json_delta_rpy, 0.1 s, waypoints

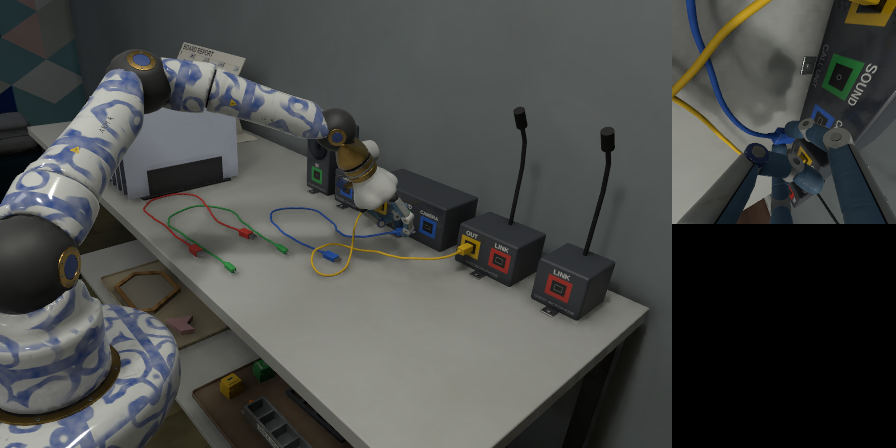R 700 -12 59, 51 -25 -82, 73 -37 57, 22, tips 0 28 102, 14 2 144, -15 2 145. Base. Camera -18 -616 513, 60 67 -44, 75 -65 4

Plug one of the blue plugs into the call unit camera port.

{"arm": {"position": {"x": 4.4, "y": -10.4, "z": 0.7}, "rotation": {"roll": -0.6, "pitch": -0.3, "yaw": 13.7}, "grip": 0.05, "thumb": {"thumb_x": 0.0, "thumb_y": -0.1, "thumb_z": -0.1}, "index": {"index_x": -20.3, "index_y": -2.9, "index_z": -10.6}, "middle": {"middle_x": 20.6, "middle_y": -3.7, "middle_z": -10.9}}, "base": {"forward": -0.1, "left": -0.1, "turn_left": 0.0}}
